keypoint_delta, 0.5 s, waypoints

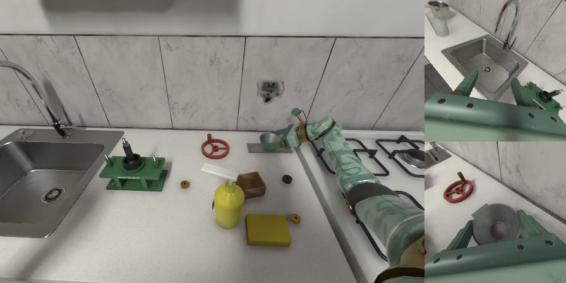R 242 475 618, -69 57 45, 55 0 84, 94. L -478 231 210, -47 50 73, 84 -1 54, 72. Base. Head -28 38. Camera 1401, 0 62 79, 100 0 0

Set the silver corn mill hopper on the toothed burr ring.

R500486500506499508495499491 L500500500 B500500500
